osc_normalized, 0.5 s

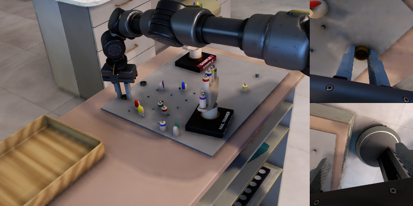R 400 -220 260, 0 0 -100, -68 -73 0, 110. L 688 441 23, 8 -9 -99, 72 70 0, 23. Camera -331 851 708, 74 -38 -56, -51 -86 -8

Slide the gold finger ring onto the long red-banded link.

[0.000, 0.000, 0.000, 0.000, 0.000, 0.000, -1.00, -0.086, -0.032, 0.420, 0.001, -0.001, -0.035, 1.00]
